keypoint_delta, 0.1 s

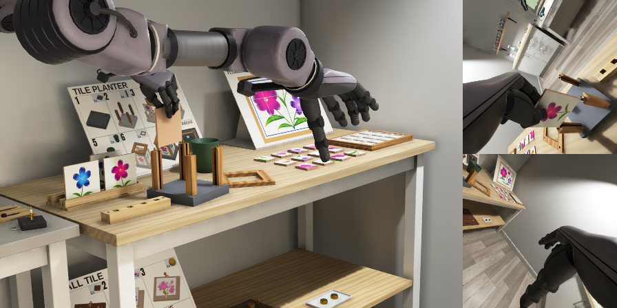R 167 221 1151, 35 92 18, 45 -33 83, 96, tips 15 -12 123, 26 105 124, 5 106 125, -16 106 122, -40 102 103. L -172 278 1833, 34 90 29, -76 7 65, 0, tips 15 -39 124, 21 -54 125, 5 -53 125, -12 -43 55, -28 -40 51. Base. Camera 494, -1 21 98, 100 3 0

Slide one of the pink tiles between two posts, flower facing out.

R500500500t500500500i500500500m500500500r500500500l500500500 L501503501500500499500500498t505468484i499517492m500517490r500500500l500500500
